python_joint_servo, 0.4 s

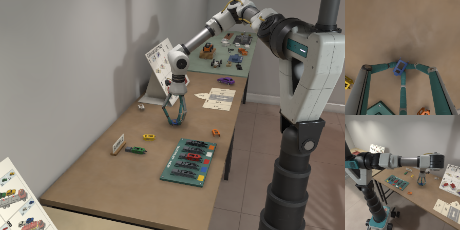R joints 42 99 -77 102 -91 53 7, 300 -540 15, 1 0 -100, -100 5 -1, 23, tips 0 -25 200, 11 9 199, -11 9 199. Torso joints 387. Base. Camera 641 972 746, -19 -89 -41, -98 19 3
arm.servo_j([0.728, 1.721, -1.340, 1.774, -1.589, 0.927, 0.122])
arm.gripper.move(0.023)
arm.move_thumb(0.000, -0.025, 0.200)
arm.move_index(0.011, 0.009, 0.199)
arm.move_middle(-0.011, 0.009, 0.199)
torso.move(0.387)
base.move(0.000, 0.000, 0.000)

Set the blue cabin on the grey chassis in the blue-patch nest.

arm.servo_j([0.731, 1.730, -1.336, 1.782, -1.586, 0.934, 0.122])
arm.gripper.move(0.009)
arm.move_thumb(0.000, -0.006, 0.195)
arm.move_index(0.013, -0.001, 0.197)
arm.move_middle(-0.012, -0.001, 0.197)
